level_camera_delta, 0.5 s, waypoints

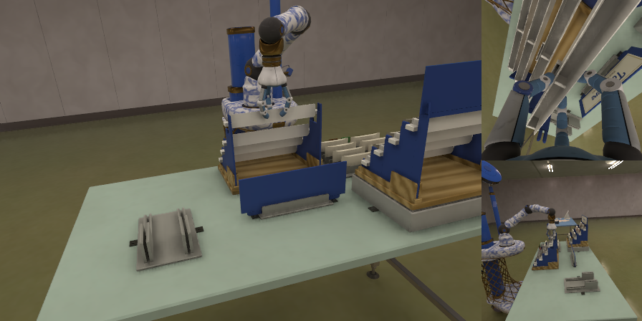R 89 247 1056, -1 100 6, 26 6 -96, 40, tips 0 -21 151, 27 16 147, -26 16 147. Base. Camera 492, -2 36 93, 100 7 0

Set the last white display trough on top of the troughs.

R501503495502500501485t500518493i496488497m505487496
